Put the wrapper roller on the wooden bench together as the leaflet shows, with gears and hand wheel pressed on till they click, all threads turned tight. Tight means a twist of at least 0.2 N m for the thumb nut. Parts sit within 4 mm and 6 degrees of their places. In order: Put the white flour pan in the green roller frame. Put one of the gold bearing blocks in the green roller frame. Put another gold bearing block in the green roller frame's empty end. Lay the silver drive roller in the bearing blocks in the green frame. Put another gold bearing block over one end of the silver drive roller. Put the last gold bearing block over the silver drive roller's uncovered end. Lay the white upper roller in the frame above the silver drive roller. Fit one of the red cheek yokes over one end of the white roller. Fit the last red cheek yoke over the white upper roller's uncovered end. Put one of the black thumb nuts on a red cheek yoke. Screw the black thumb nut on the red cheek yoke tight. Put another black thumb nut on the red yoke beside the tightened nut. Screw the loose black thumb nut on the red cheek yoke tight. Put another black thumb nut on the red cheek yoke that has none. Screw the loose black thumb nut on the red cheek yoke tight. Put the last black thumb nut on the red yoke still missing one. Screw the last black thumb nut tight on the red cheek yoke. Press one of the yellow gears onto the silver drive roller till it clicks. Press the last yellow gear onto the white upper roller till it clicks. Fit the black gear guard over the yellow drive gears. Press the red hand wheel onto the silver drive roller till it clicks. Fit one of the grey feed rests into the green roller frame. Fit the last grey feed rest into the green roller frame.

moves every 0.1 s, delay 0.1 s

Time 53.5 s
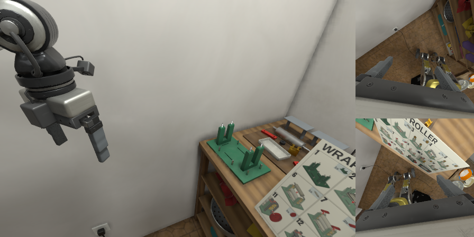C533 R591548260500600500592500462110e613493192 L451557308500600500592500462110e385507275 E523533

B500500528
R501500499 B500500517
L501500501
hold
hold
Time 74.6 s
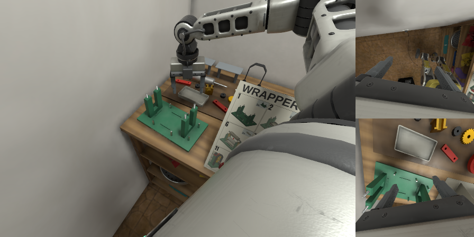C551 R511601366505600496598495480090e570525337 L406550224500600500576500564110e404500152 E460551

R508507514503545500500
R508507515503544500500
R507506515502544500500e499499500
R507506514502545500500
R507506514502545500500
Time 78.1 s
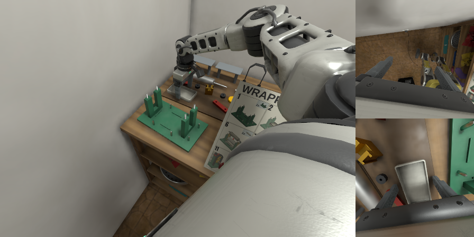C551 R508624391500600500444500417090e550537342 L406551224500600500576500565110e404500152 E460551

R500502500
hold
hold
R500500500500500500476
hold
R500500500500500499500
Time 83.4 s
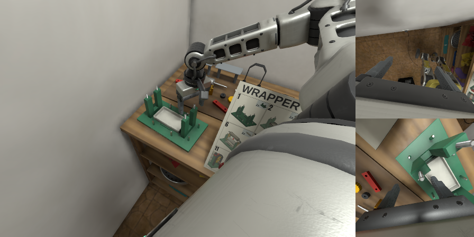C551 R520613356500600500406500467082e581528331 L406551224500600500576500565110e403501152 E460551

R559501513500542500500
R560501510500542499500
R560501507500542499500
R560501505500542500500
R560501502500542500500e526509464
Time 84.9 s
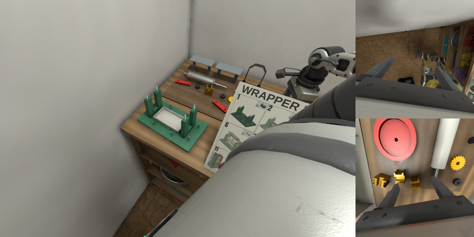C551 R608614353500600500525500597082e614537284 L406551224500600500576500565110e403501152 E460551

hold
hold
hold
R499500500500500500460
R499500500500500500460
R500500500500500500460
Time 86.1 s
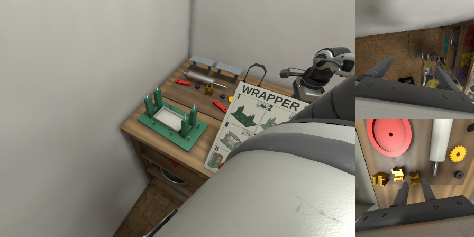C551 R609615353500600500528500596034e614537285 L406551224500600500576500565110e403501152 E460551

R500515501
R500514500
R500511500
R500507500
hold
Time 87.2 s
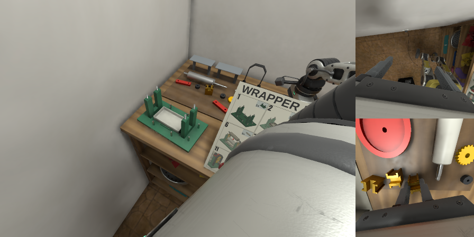C551 R609622353500600500527500596026e613538287 L406551224500600500576500565110e403501152 E460551

hold
R499499500499500500490
R500492500e501500496
R499482500500499500500e502500493
R493471500500498500500e503495490
R484464501500496500500e502493495
R467467503500491500500e501493499
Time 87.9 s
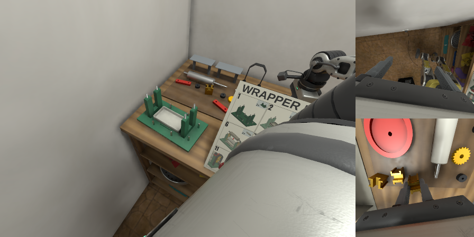C551 R607612353500600500525500597026e614535284 L406550224500600500576500564110e403500152 E460551

R452473504500487500500e499493507
R443479504500485500500e496497516
R442482505500485500500e494496522 L500500500
R442484504500485500500e492497526
R442483504500485501500e490498528
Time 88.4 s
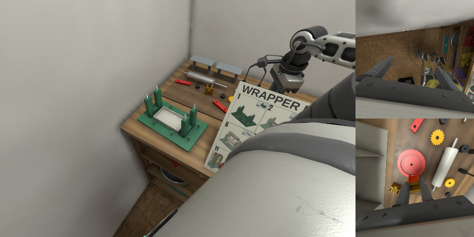C551 R580600355501600500500500600026e612533293 L406551224500600500576500565110e403500152 E460551

R441482504500485501500e486498533
R441483504500485500500
R442484504500484500500
R442483504500484501500
R442483504500485500500
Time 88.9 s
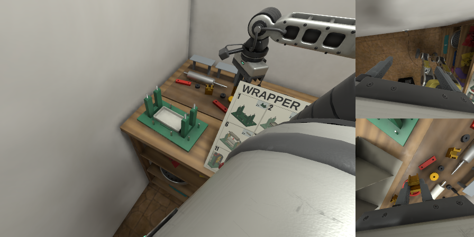C551 R548591357501600500471500596026e601530312 L406551224500600500576500565110e404500152 E460551

R442483504500485500500
R442483504500485500500
R442483504500485501500
R442482504500485501500
R442483504500485500500e453485527
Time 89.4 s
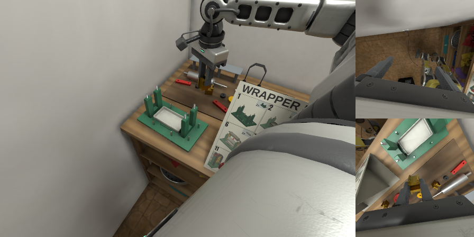C551 R517582359500600500445500584026e580525332 L406551224500600500576500565110e403500152 E460551

R442483504500485500500
R442484505500485500500
R442492504500485501500
R445504503500485501500
R460522503501489500500
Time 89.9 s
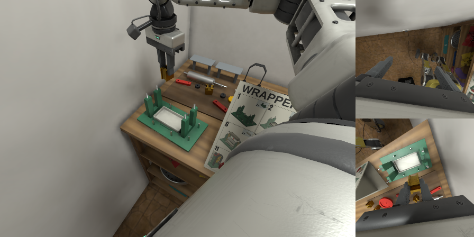C551 R485576361501600499424501565026e551520342 L406551224500600500576500565110e404500152 E460551

R476536502501494500500
R491537501500497501500
R498528501500499501500
R501514501
R501504499
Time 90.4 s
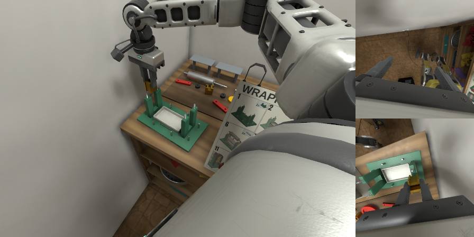C551 R476591362500600500418500558026e544526343 L406551224500600500576500565110e403500152 E460551

hold
R501499500
hold
hold
R500504500
R501509500
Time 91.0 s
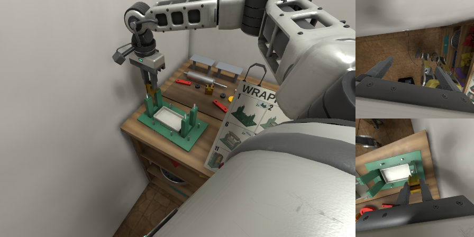C551 R476592362500600500419500558026e545526343 L406551224500600500576500565110e404500152 E460551

R501512500
R500513500
R501514500
R500514500501500500500
R500513500
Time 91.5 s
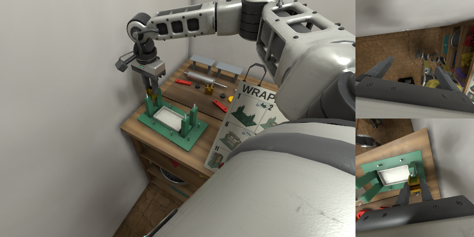C551 R476599362500600500419500558026e544529343 L406551224500600500576500565110e404500152 E460551

R500513500e498502500
R500513501
R500513501
R501513500
R501514500
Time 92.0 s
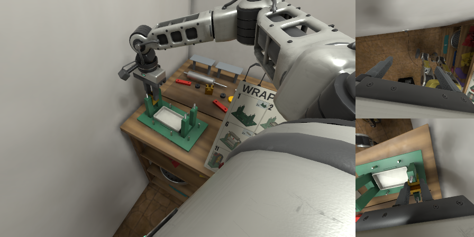C551 R476606362500600500419500558026e543532343 L406550224500600500576500564110e404500152 E460551

R501514500
R500513501
R500511501
R500509500
R501506500
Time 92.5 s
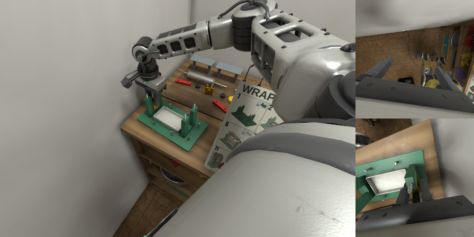C551 R476613362500600500419500558026e541535343 L406550224500600500576500565110e404500152 E460551

hold
hold
R500500501500500500520
hold
hold
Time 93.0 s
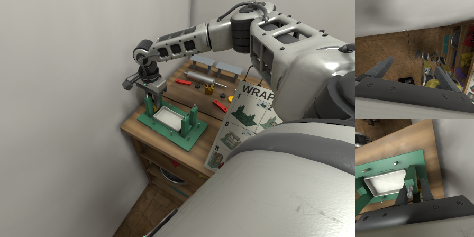C551 R476615362500600500419500558046e541535343 L406550224500600500576500565110e404500152 E460551

R500498499
R500489499
R501480502500501500500
R508479513500507500500
R517483526500513500500
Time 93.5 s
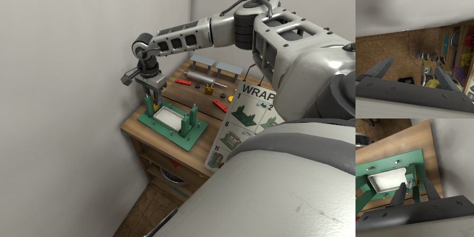C551 R478608364500600501421500561046e543532343 L406550224500600500576500565110e404500152 E460551

R527492536500519500500
R535501541500523500500
R542507541500526500500
R545508537500527500500
R549508531500527500500e518501498
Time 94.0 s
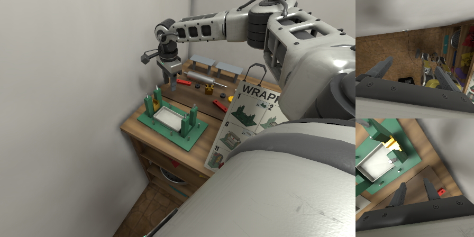C551 R497608385500600500454500589046e552533342 L406550224500600500576500565110e404500152 E460551

R552508526500527500500
R555508520500527500500
R556508513500526500500
R553506507500523500500
R548505503500520500500
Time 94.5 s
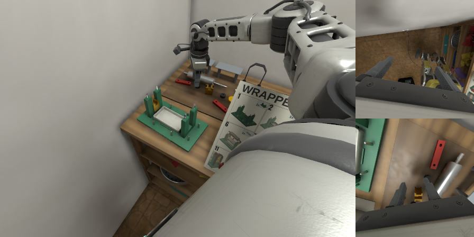C551 R526612394500600500502500600046e566534338 L406550224500600500576500565110e403500152 E460551

R537505501500515499500
R526503499500511499500
R513501499
hold
R500500500500500500500
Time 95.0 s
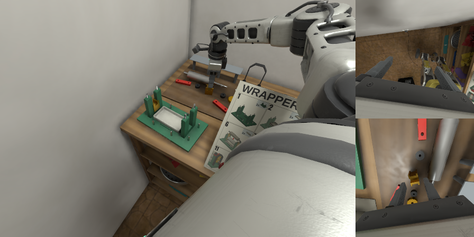C551 R538613394500600500519500598046e573534336 L406550224500600500576500565110e404500152 E460551

hold
R500501500
R499506500
R498511499
R498514499
R499515500
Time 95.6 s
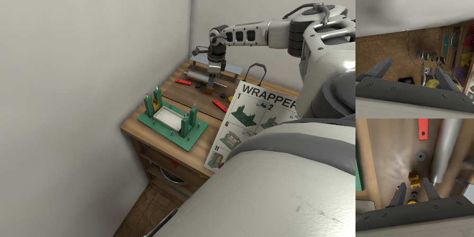C551 R538617394500600500519500598046e571535336 L406550224500600500576500565110e404500152 E460551

R500513500
R500509500
R500504500
hold
R500500500
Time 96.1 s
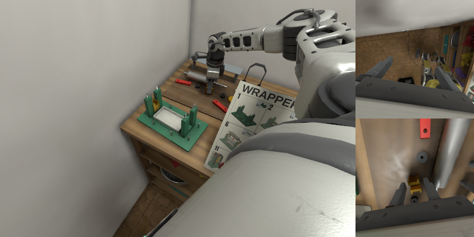C551 R538622394500600500519500598046e570537337 L406550224500600500576500565110e404500152 E460551

hold
R500500500500500501473
R500500500500500500500
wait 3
R500500500500500500490
R500499500
R500492500
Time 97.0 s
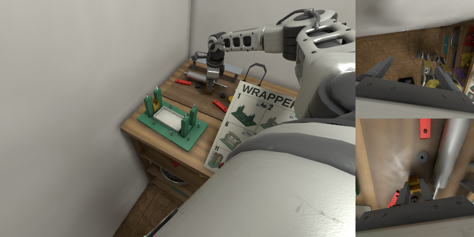C551 R538622394500600500519500598026e570537337 L406550224500600500576500565110e404500152 E460551

R500482500
R499468499
R497458496500498500500
R493453485500491500500
R487453473500484500500
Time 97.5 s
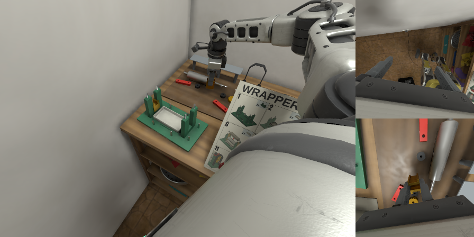C551 R537607392500600500516500599026e576531334 L406550224500600500576500565110e404500152 E460551

R482457463500479500500
R480463457499476500500
R478468454499473500500
R477472452499472500500
R476476450499471500500e506494495
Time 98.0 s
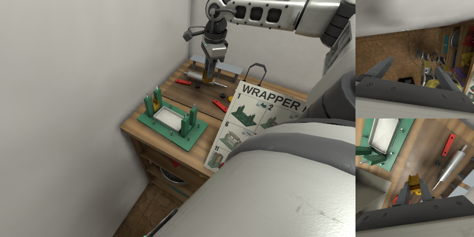C551 R527586371500600501473500596026e585527328 L406550224500600500576500565110e403500152 E460551

R475480448499470501500e502494497
R474487447499470501500e497495501
R475496448499470500500
R479512456499475500500
R485527467499481500500
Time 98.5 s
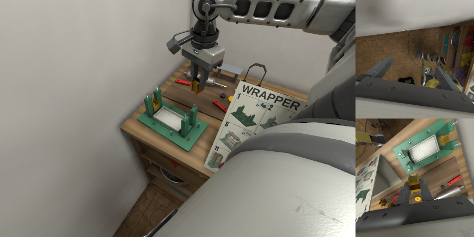C551 R514580344500600501427500569026e584525329 L406551224500600500576500565110e404500152 E460551

R491530481499489500500
R496525493
R499513498
R500504499
hold
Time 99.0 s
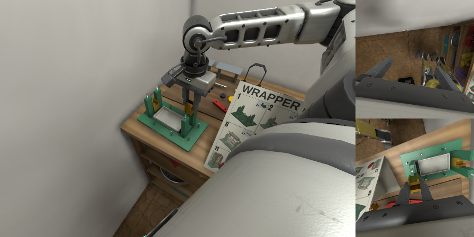C551 R511592337500600500419500559026e582528331 L406551224500600500576500565110e403500152 E460551

hold
R500504500500499500500
R500509500
R500512500
R500512500
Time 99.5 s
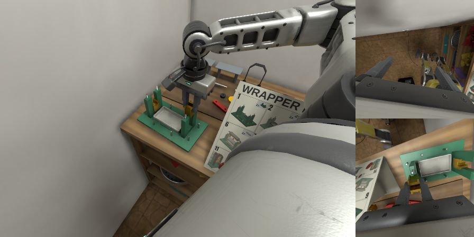C551 R511595337500600500418500558026e582528331 L406551224500600500576500565110e403500152 E460551

R501513500
R500513500
R500514500
R500513501
R500513500
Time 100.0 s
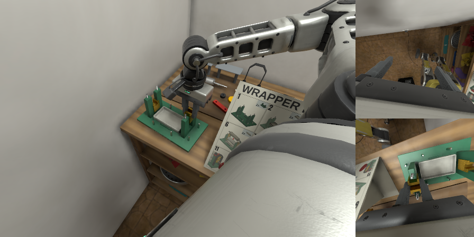C551 R511603337500600500418500558026e581530332 L406551224500600500576500565110e403500152 E460551

R500513500
R500514500
R500513500
R500513500
R500513500
